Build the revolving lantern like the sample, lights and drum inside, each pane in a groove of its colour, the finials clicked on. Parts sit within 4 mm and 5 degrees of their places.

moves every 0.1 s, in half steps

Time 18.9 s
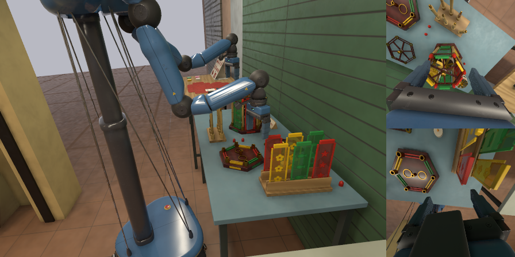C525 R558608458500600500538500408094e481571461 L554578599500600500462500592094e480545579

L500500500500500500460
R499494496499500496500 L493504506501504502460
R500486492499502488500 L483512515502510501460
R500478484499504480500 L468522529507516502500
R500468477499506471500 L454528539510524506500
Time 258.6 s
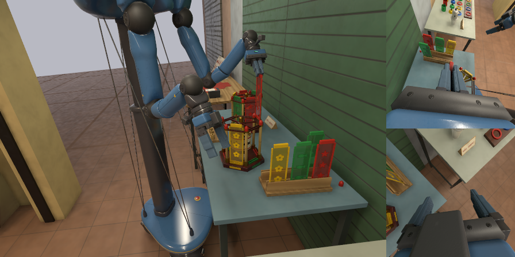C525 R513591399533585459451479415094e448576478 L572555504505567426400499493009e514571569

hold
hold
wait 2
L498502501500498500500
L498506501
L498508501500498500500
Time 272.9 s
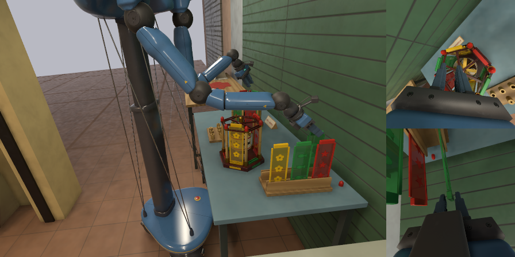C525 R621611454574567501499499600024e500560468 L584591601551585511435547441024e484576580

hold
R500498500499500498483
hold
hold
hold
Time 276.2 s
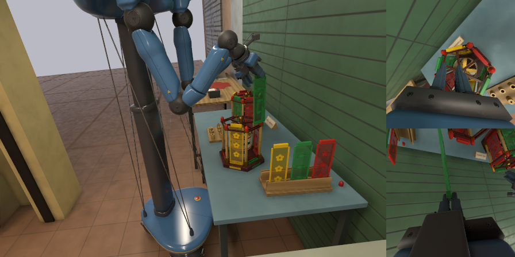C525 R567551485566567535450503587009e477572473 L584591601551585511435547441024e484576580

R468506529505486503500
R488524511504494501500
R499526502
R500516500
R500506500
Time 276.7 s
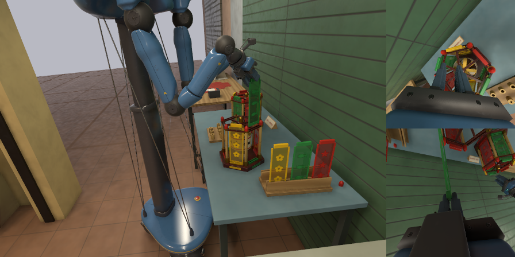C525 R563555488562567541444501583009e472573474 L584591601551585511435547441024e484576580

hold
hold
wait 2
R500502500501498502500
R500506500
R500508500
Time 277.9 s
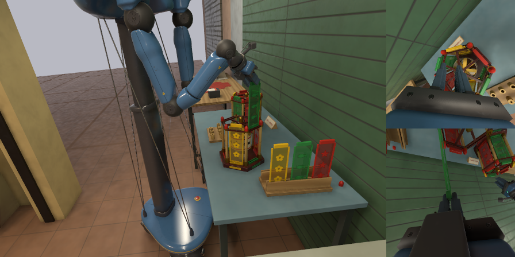C525 R563559489561567542444500583009e470574474 L584591601551585511435547441024e484576580

R500510500
R500510500
R500508500
R500504500
hold
hold
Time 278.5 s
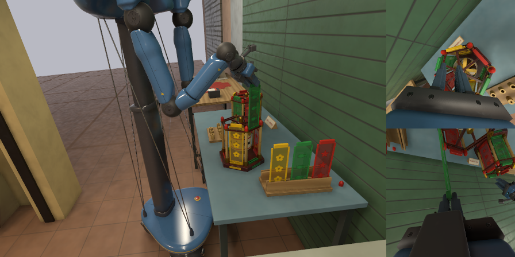C525 R563561489561567542444500583009e468574475 L584591601551585511435547441024e484576580

R500518500
R500540500499502502500
R500564500
R498580501500500500500
R498590501
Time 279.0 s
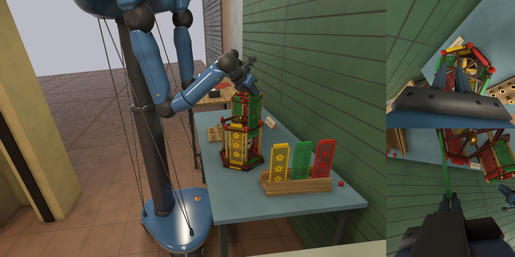C525 R563575489561568541444500583009e460576476 L584591601551585511435547441024e484576580

R499592498
R499590498
R500584500
R498568501
R498548501
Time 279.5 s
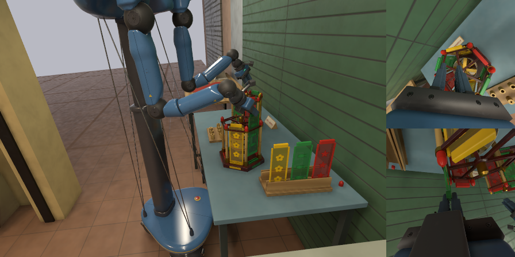C525 R563598489561568541444500583009e451576478 L584591601551585511435547441024e484576580

R500526500
hold
R500498500
hold
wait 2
R500502500
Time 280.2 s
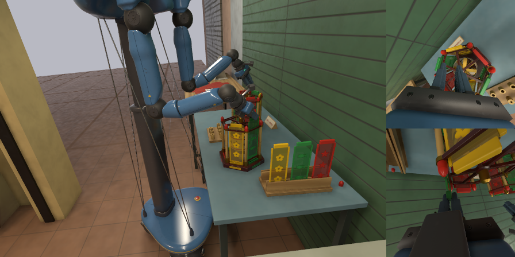C525 R563602489561568541444500583009e450576478 L584591601551585511435547441024e484576580

R499506498
R499510498501500498500
R500510500
R500510500
R500510500
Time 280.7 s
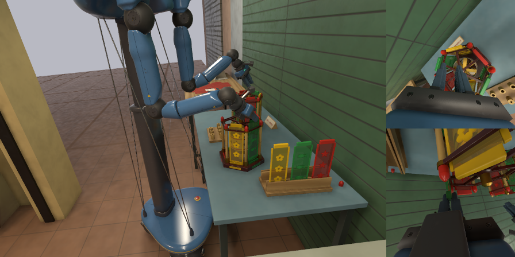C525 R564604488562567542444500583009e450576478 L584591601551585511435547441024e484576580

R498512501
R498512501
R500512500
R500510500
R500510500
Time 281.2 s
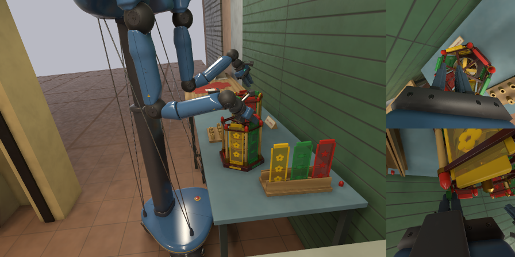C525 R564607488562567542444500583009e449576478 L584591601551585511435547441024e484576580

R498512501
R498508501
R500504500
hold
hold
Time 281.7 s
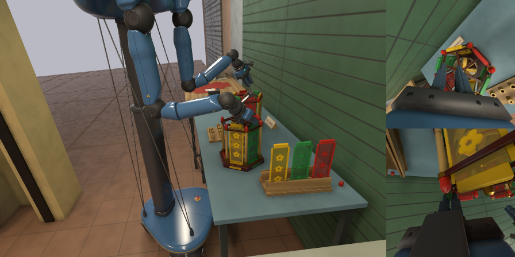C525 R563609488562567542444500583009e449576478 L584591601551585511435547441024e484576580

hold
R502500499
hold
R500500500
hold
R500500500500500500515
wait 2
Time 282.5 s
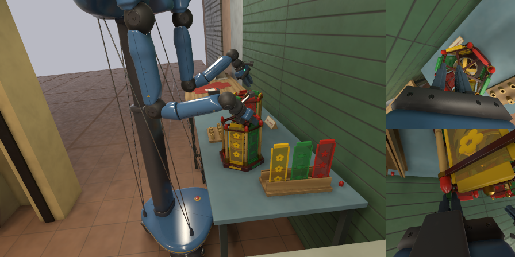C525 R563609488562567542444500583009e449576478 L584591601551585511435547441024e484576580

hold
hold
hold
hold
hold
hold
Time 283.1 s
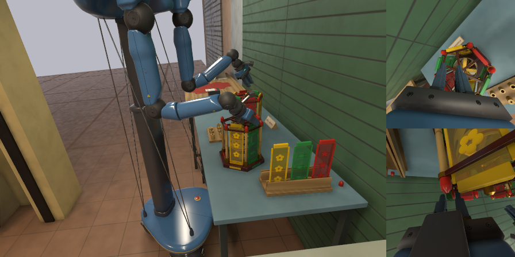C525 R564609488562567542444500583024e449576478 L584591601551585511435547441024e484576580

R488488493
R475476484
R468468480
R475464476500504500500
R507468463500512500500
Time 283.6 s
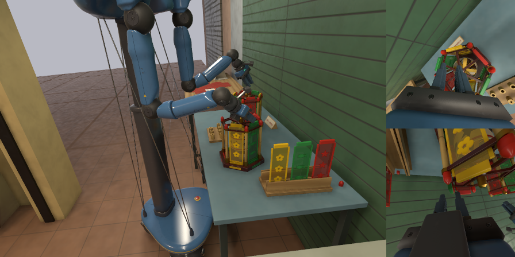C525 R558602484562567541445500584024e445576479 L584591601551585511435547441024e484576580

R544474447500520500500
R568486437500522500500
R582496433500522500500 L502500499
R586502432500522500500
R581504431498524501500
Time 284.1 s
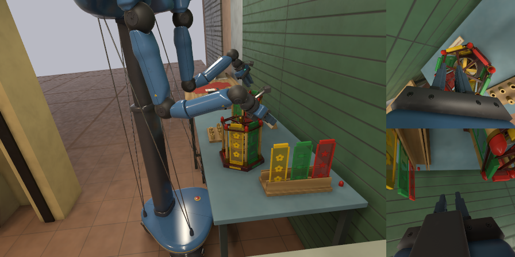C525 R578599465570567527465499594024e461576474 L584591601551585511435547441024e484576580

R580502434498524501500
R580502434499522498500
R581502431499522498500
R581504431498522501500
R579508432498522501500
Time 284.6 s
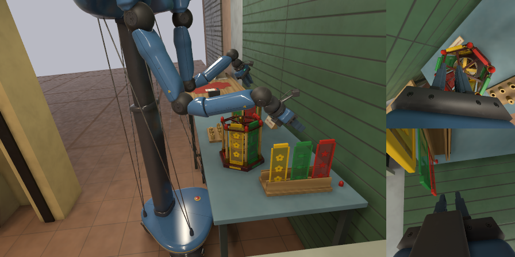C525 R598600448573567513483500599024e481570467 L584591601551585511435547441024e484576580

R576510435498522501500
R560512447500518500500
R543512460500514500500
R525510477
R512504491498504501500
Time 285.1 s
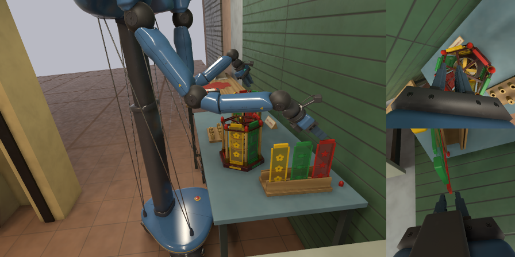C525 R614603435574567502497500600024e495562461 L584591601551585511435547441024e484576580

R503502497
hold
hold
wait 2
R510508499501500498500
R521516501
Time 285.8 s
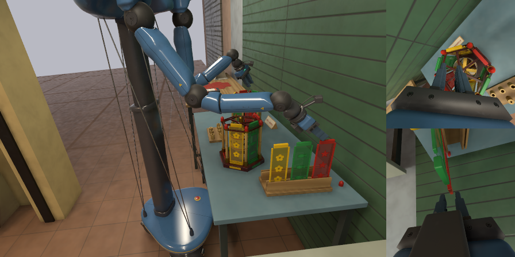C525 R615604435574567501498500600024e496561461 L584591601551585511435547441024e484576580

R527522499
R527524501
R523520500
R516514500
R508508500
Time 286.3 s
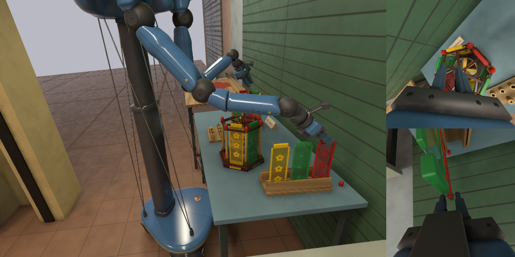C525 R622610435575567502498500600024e504555459 L584591601551585511435547441024e484576580

R502502499500502500500
hold
R498498501500500500482
hold
R500500500
